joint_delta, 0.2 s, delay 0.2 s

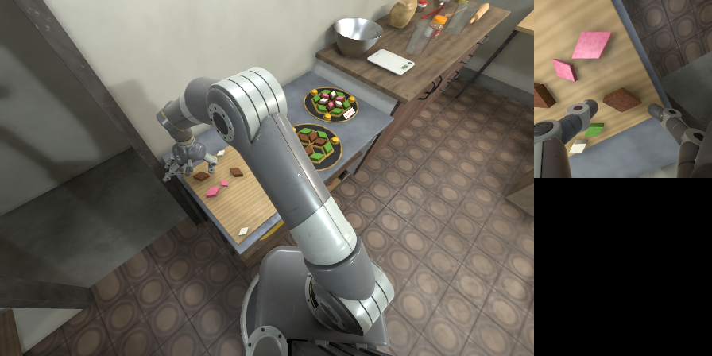R joints -44 45 7 85 -20 59 -68, 478 475 65, -1 2 -100, -23 97 2, 73, tips 0 -49 176, 30 125 157, 0 47 178, -30 124 157. Torso joints 728. Camera 9 162 784, 53 4 -84, 7 -100 0

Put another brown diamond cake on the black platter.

R500516501505504475510502t500499500i500500501m500501500r500500500
